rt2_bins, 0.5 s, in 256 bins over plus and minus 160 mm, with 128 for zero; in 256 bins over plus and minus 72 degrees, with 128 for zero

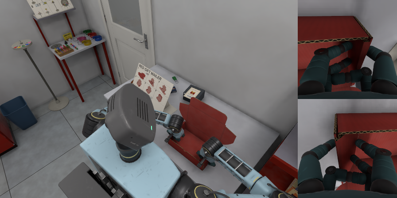R 412 -133 52, 26 11 -96, 7 99 13, 35, tips 19 -28 132, 19 23 132, -19 13 131, -19 22 82. L 433 79 43, 26 14 -95, 7 98 17, 5, tips 18 23 131, 19 2 126, -19 2 124, -19 -18 83. Base. Camera -106 -262 991, 50 51 -70, 64 -76 -8

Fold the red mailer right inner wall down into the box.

0 128 130 133 118 129 125 178 127 128 126 128 128 128 128 127 128 128 126 131 128 128 128 128 128 128 255 128 128 128 128 128 128 128 128 128 128 128 128 128 128 128
